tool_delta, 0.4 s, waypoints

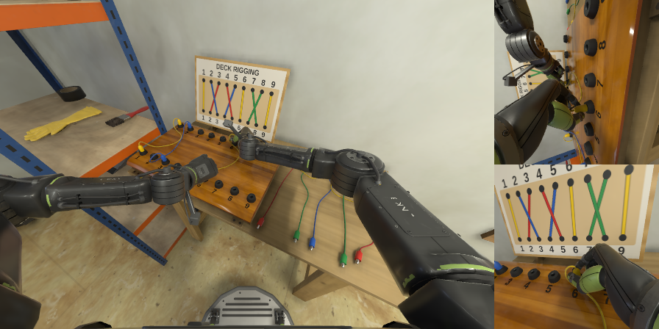R -58 450 591, -57 67 48, 52 -15 84, 0, tips 22 41 122, 16 58 125, 6 45 62, -10 43 56, -22 42 51. L -158 442 386, -40 69 60, -83 1 -56, 1, tips 16 -35 124, 16 -59 125, 6 -45 63, -10 -43 56, -22 -42 51. Base. Head 0 46. Camera 526, 0 72 70, 100 0 0

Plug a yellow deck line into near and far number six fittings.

R509502489501499499510t496486502i499511500m500499505r500498504l500498504 L498501493499501500513t500511500i499490500m500501505r500500503l501502502 B500500500
